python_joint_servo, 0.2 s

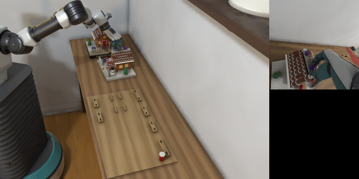R joints -15 125 104 83 -76 131, 462 -569 159, 2 -1 -100, -20 -98 1, 11, tips 15 33 124, 24 60 126, 6 59 125, -10 43 56, -22 42 51. Torso joints 185. Base. Camera -965 -1000 955, 78 16 -60, 23 -97 3
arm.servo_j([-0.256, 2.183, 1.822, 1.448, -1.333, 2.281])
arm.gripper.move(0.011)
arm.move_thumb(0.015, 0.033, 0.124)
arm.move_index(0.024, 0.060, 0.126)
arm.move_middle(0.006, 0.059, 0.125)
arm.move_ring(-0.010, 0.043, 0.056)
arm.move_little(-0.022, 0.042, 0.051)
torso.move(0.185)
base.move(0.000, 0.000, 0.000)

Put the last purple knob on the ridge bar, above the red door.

arm.servo_j([-0.249, 2.186, 1.820, 1.458, -1.336, 2.273])
arm.gripper.move(0.000)
arm.move_thumb(0.016, 0.046, 0.120)
arm.move_index(0.022, 0.053, 0.124)
arm.move_middle(0.005, 0.053, 0.123)
arm.move_little(-0.021, 0.041, 0.051)
